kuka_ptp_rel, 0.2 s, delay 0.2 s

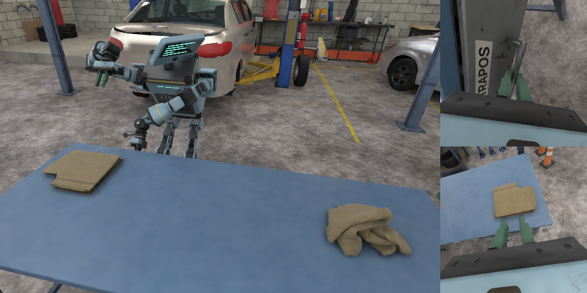R joints 154 34 -84 90 -105 86 56, 643 -176 1154, 74 0 -68, 0 -100 0, 24. L joints 129 -4 -123 72 63 -54 3, 662 -36 724, 60 0 -80, -80 1 -60, 12. Torso joints 290. Base. Camera 1831 675 1588, -84 -16 -51, -20 98 2

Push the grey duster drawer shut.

L: PTP_REL {A1 -0.35, A2 -0.13, A3 0.14, A4 -1.32, A5 0.43, A6 0.39, A7 -1.17}
L: GRIP(0.1)
